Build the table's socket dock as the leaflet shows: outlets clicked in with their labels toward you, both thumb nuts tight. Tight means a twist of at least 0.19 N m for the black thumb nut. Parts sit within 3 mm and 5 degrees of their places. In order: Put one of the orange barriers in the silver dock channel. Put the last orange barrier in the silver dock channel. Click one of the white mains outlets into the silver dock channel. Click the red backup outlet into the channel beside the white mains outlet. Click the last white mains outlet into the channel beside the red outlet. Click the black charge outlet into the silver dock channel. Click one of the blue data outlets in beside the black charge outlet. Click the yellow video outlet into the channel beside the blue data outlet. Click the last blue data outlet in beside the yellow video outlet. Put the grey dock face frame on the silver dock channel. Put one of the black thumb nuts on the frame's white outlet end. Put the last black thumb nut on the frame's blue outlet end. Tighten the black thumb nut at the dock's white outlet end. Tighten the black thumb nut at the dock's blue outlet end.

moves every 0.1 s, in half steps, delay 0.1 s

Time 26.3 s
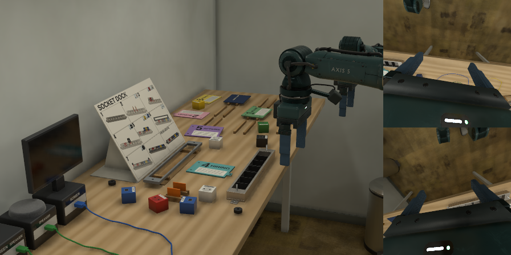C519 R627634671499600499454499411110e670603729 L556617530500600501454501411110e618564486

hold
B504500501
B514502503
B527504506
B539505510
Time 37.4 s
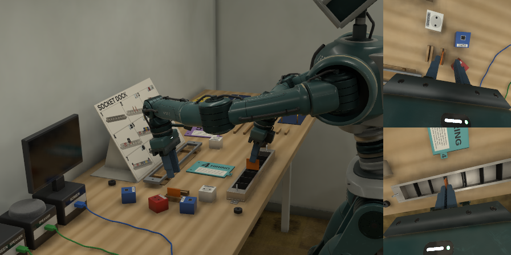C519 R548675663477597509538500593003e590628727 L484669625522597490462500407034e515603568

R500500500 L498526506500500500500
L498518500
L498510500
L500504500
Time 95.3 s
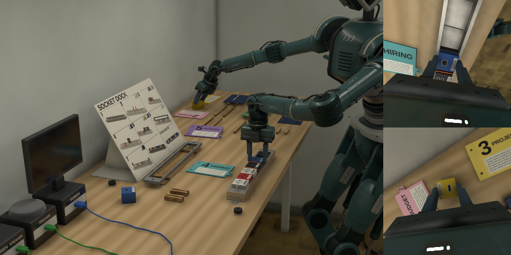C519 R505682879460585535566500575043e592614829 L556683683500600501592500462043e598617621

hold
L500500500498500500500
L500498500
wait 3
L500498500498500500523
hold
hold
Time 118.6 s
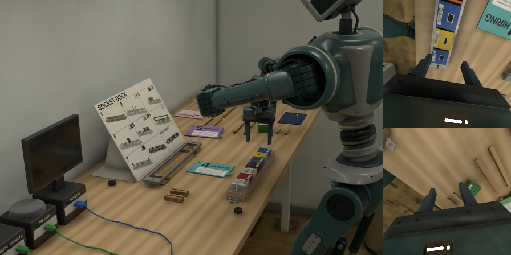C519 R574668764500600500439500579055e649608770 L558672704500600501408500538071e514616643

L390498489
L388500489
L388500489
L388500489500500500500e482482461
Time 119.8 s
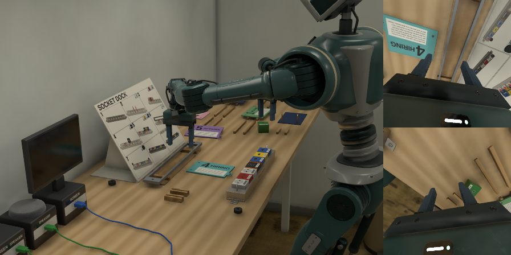C519 R574669764500600500439500579055e649608770 L486673698501600500408501538071e503607625

L484532499e506512510
L496524500e504512504
L500516500
L502508500
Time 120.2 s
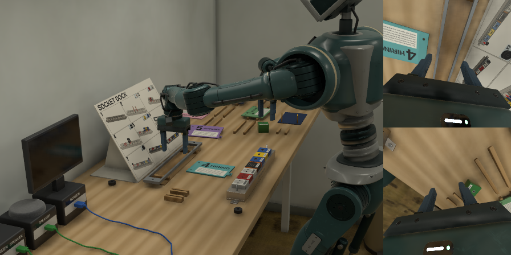C519 R574669764500600500439500579055e649608770 L483678698500600500408500538071e504609627

L500504500
hold
hold
hold
L500512500
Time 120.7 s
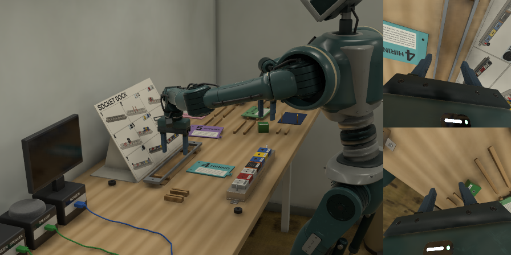C519 R574668764500600500439500579055e649608770 L483679698500600500408500538071e505610627

L500522502
L500528502
L500528500
L500524498498500500500
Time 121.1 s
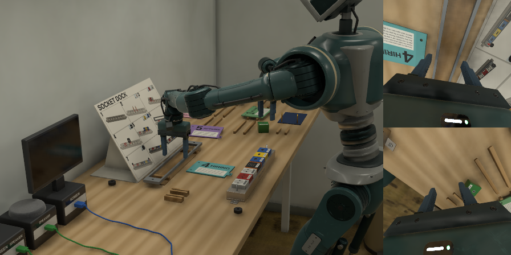C519 R574668764500600500439500579055e649608770 L483683698500600500408500538071e506612628

L500516500
hold
L500502500
hold
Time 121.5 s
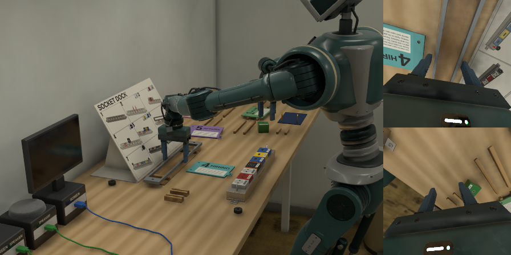C519 R574668764500600500439500579055e649608770 L483687698500600499408500538071e506613629

hold
L500500500500500500460
L500500500500500500460
L500500500500500500460
L500500500500500500460
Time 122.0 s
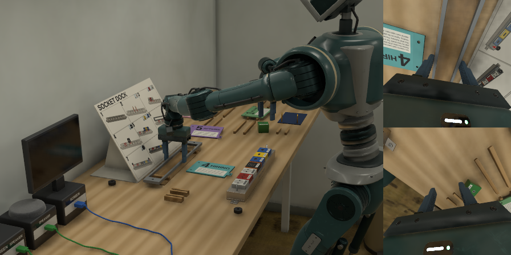C519 R574668764500600500439500579055e649608770 L483687698500600500408500538060e507613629

L500500500500500500490
L500500500500500500490
L500488500500500500490
L502468500
L514448495
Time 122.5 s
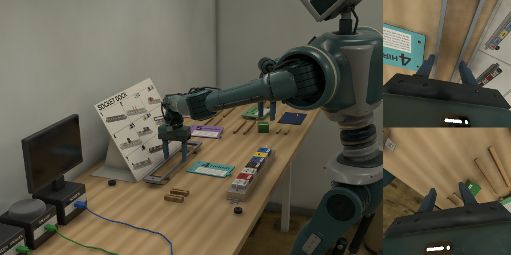C519 R573668764500600500439500579055e649608770 L483685698500600499408500538060e506613629

L539434486
L567442473
L594466464e487488443
L608488457e490494448
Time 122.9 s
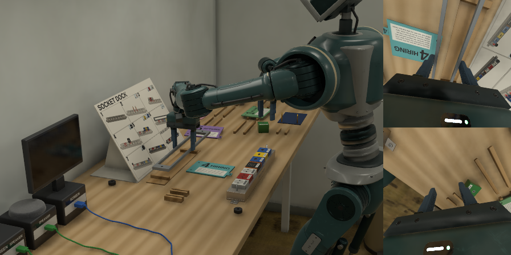C519 R574668764500600500439500579055e649608770 L494673694500600500408500538060e503609621

L612494455e494498454
L612496455
L614496455
L614496455
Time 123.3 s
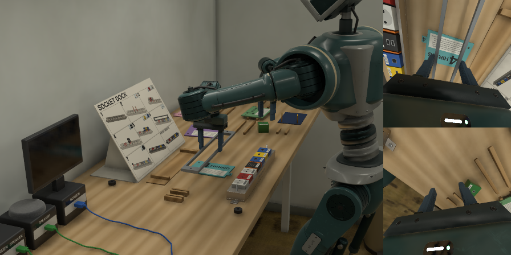C519 R574668764500600500439500579055e649608770 L518672683500600500408500538060e501608611

L614496455498500500500
L608498459
L598498462500502500500
L575504471e505514514
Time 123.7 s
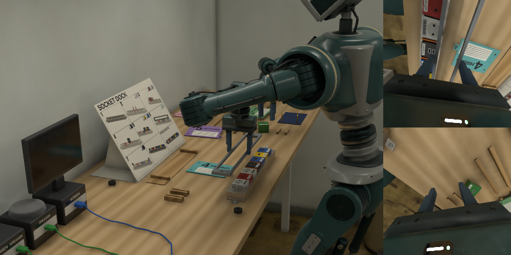C519 R574668764500600500439500579055e649608770 L542671673499600500407500538060e502612609

L547514482e505512512
L524520491
L510520496
L502514500
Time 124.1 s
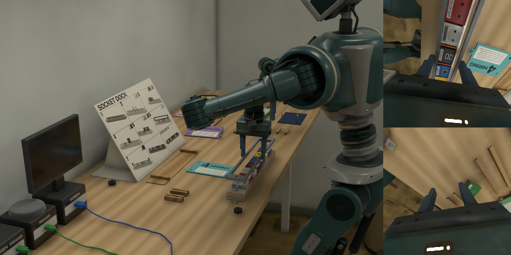C519 R574668764500600500439500579055e649608770 L551674670500600500408500539060e503615611

L500508500
L500504500
hold
hold
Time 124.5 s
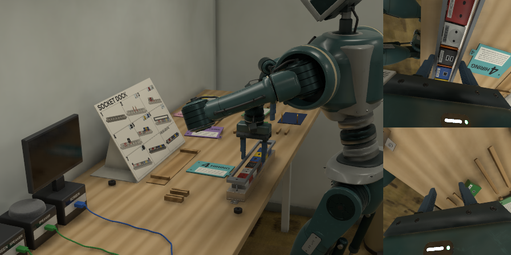C519 R574668764500600500439500579055e649608770 L551676670500600500408500539060e504616611

hold
L500500500
L500504500
L500508502500498498500
L500510502
L500510500500500500500
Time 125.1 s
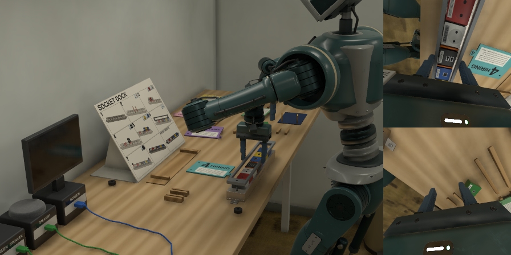C519 R574668764500600500439500579055e649608770 L551677670500600500408500538060e504617611

L500510498
L500510500
L500510500
L500510500
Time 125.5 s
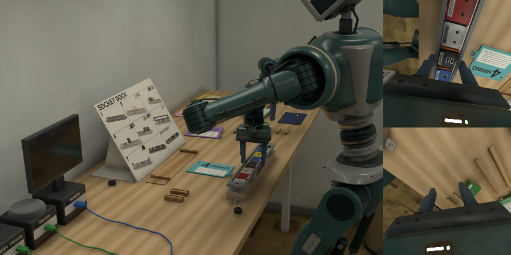C519 R574668764500600500439500579055e649608770 L551680670500600500408500538060e504618611

L500510500
L500510500
L500508500
L500508500
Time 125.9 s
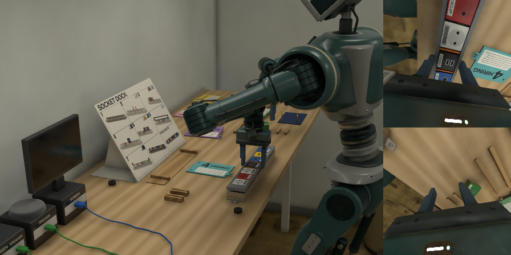C519 R574668764500600500439500579055e649608770 L551682670500600500408500538060e505619611

L500510500
L500508500
L500498500
hold
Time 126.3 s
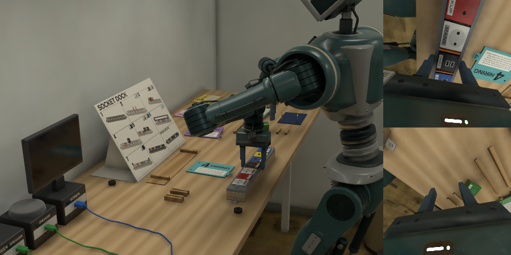C519 R574668764500600500439500579055e649608770 L551683670501600500408501538060e505620610

hold
hold
hold
hold
L500500500500500500514
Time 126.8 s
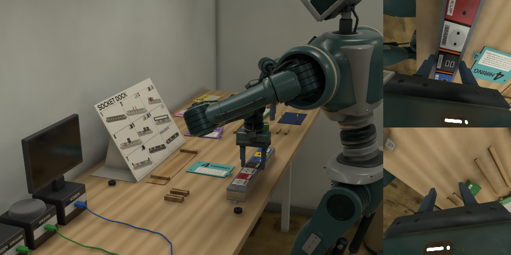C519 R574668764500600500439500579055e649608770 L551683670500600500408500538060e505620610

L500500500500500500512
hold
hold
L500486500
